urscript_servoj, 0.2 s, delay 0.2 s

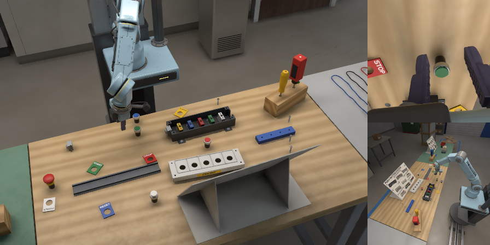R joints 0 38 -20 97 -5 54 43, 575 -145 88, -1 -9 -100, -99 -16 3, 38. Torso joints 507. Base. Camera 1671 -258 1170, -67 22 -70, 33 94 -2
servoj([0.0003, 0.6583, -0.3558, 1.6933, -0.0848, 0.9493, 0.7584])
rq_move(122)
set_torso([0.507])
set_base([0.000, 0.000, 0.0000])

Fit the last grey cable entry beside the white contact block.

servoj([0.1054, 0.7457, -0.5402, 1.5857, 0.1035, 1.0675, 1.1535])
